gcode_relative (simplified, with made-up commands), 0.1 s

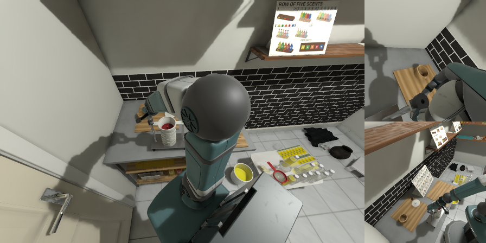R 484 -31 1065, 0 0 -100, 99 -11 0, 19, tips 16 23 124, 15 69 125, 7 45 69. Base. Head -39 49. Camera 0 124 1598, 51 -42 -75, -63 -77 0

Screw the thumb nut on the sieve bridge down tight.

G91 G1 X0.0 Y0.0 Z0.0 A0.0 B0.0 C0.0 S21.7
M100 (thumb) -6.2 1.9 -0.1
M100 (index) 7.5 -1.7 -0.1
